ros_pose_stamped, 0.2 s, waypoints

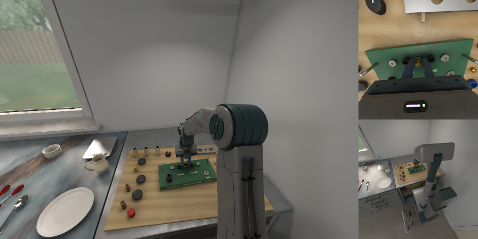R 540 26 970, 1 0 -100, 2 -100 0, 25. Base. Camera 14 137 1540, 87 -13 -48, -14 -99 0
pose: {position: {x: 0.5397, y: 0.0256, z: 0.9699}, orientation: {x: -1.000, y: -0.008, z: -0.004, w: 0.002}}
gripper: {position: 0.0248}
base: {forward: 0.0000, left: 0.0000, turn_left: 0.000}

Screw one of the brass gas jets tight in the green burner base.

pose: {position: {x: 0.5399, y: 0.0254, z: 0.9697}, orientation: {x: -1.000, y: -0.008, z: -0.004, w: 0.002}}
gripper: {position: 0.0098}
